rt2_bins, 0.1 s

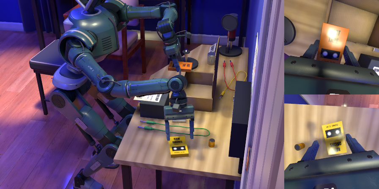R 616 -496 857, 15 -34 -93, -92 -39 0, 80. L 493 -43 917, 32 4 -95, 12 -99 0, 68. Base. Camera 924 -1704 1848, -30 79 -54, 94 33 -4

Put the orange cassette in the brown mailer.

0 128 128 128 128 128 128 70 136 122 129 128 128 127 120 128 128 128
